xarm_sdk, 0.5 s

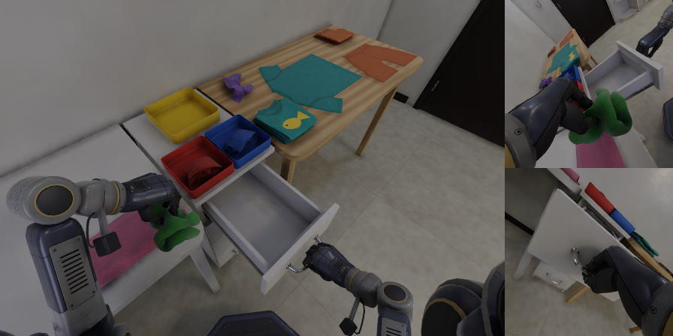R 301 -196 642, 30 23 -93, 74 56 38, 0, tips 16 47 122, 21 54 125, 4 47 123, -12 55 121, -28 63 109. L 378 149 887, 6 -9 -99, -60 79 -11, 12, tips 15 -22 125, 21 -49 125, 6 -49 127, -12 -46 121, -28 -49 109. Base. Head -6 52. Camera 108 -8 1370, 62 -6 -78, -10 -100 0
right.set_servo_cartesian([300.9, -196.3, 642.1, 157.9, 0.1, 127.1])
right.set_gripper_position(0)
right.move_thumb(15.8, 46.7, 121.7)
right.move_index(21.4, 54.4, 125.4)
right.move_middle(4.0, 47.2, 123.5)
right.move_ring(-11.8, 54.9, 120.9)
right.move_little(-27.6, 63.5, 109.0)
left.set_servo_cartesian([378.0, 149.5, 886.7, -173.8, -0.2, -143.0])
left.set_gripper_position(110)
left.move_thumb(15.1, -21.9, 124.6)
left.move_index(20.8, -49.4, 125.4)
left.move_middle(5.9, -49.1, 126.5)
left.move_ring(-12.1, -46.4, 121.2)
left.move_little(-27.8, -48.6, 109.1)
base.move(0.0, 0.0, 0.0)
head.move(-5.6, 51.5)

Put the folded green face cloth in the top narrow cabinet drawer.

right.set_servo_cartesian([299.3, -195.6, 643.7, 157.8, -0.1, 127.0])
right.set_gripper_position(2)
right.move_thumb(20.6, 74.0, 105.9)
right.move_index(19.6, 34.5, 116.3)
right.move_middle(4.8, 42.4, 120.8)
right.move_ring(-11.7, 53.4, 120.2)
right.move_little(-27.1, 61.5, 109.0)
left.set_servo_cartesian([391.5, 115.4, 886.0, -173.3, 0.0, -135.2])
left.set_gripper_position(2)
left.move_thumb(19.0, -62.3, 109.5)
left.move_index(18.8, -28.6, 115.3)
left.move_middle(4.8, -37.2, 120.2)
left.move_ring(-12.0, -43.2, 119.8)
left.move_little(-28.0, -49.0, 109.0)
base.move(-0.1, 0.0, 0.0)
